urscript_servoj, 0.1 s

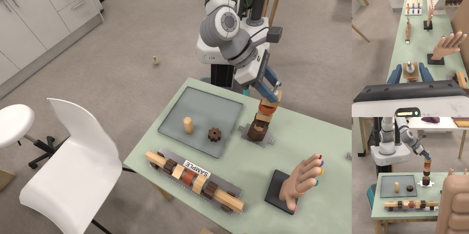R joints -2 18 109 56 57 69, 570 169 250, 14 69 -71, 98 -20 0, 47. Torso joints 412. Camera 951 47 656, -52 -24 -82, -23 96 -14
servoj([-0.0307, 0.3184, 1.8957, 0.9697, 0.9864, 1.2086])
rq_move(147)
set_torso([0.412])

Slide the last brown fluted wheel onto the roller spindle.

servoj([-0.0306, 0.3182, 1.8975, 0.9753, 0.9869, 1.2047])
rq_move(108)
